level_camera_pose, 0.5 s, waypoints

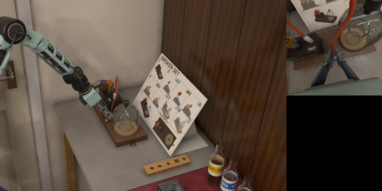R -121 1196 1602, 50 84 20, 40 -2 -92, 14. Base. Camera 1261, 2 56 83, 100 -3 0
R470799651550584520540498408014 B500500500

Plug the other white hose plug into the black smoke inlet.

R469807649547587517540497409008
